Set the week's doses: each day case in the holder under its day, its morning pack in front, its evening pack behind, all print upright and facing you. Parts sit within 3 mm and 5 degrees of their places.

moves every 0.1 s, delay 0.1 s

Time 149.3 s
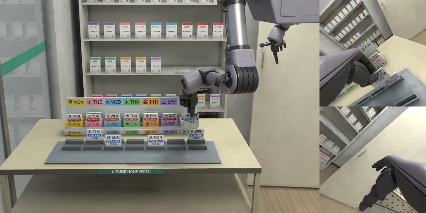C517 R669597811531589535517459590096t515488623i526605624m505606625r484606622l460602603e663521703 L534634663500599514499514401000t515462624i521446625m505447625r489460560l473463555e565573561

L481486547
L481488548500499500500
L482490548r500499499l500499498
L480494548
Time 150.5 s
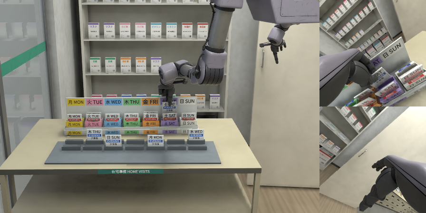C517 R669597811531589535517459590096t515488623i526605624m505606625r484606622l460602603e663521703 L512637708500599514502514401000t515462624i521446625m505447625r488457555l472460551e545577606

hold
hold
hold
L500504500499504500500
L501507500497508500500
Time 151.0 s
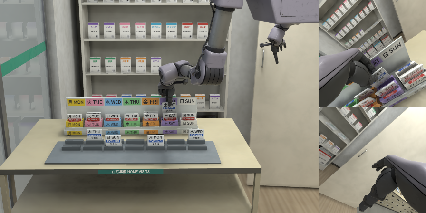C517 R669597811531589535517459590096t515488623i526605624m505606625r484606622l460602603e663521703 L512637708500599514502514401000t515462624i521446625m505447625r488457555l472460551e546577606

L500509501498506500500
L500511500
L500515499
L500518500
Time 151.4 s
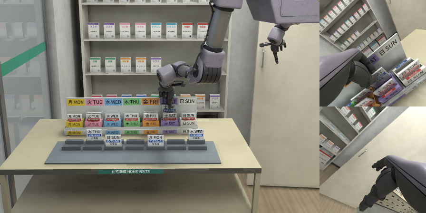C517 R669597811531589535517459590096t515488623i526605624m505606625r484606622l460602603e663521703 L513641708501599511494511401000t515462624i521446625m505447625r488457555l472460551e544576609

L500516501
L500511500
L500506500
hold
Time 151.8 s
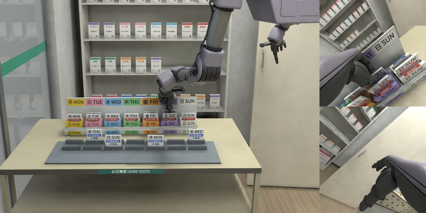C517 R669597811531589535517459590096t515488623i526605624m505606625r484606622l460602603e663521703 L512647708501599511494511401000t515462624i521446625m505447625r488457555l472460551e543575611

L500500500
hold
Li500506498m500506498
Lt500494498i500503499m500503499
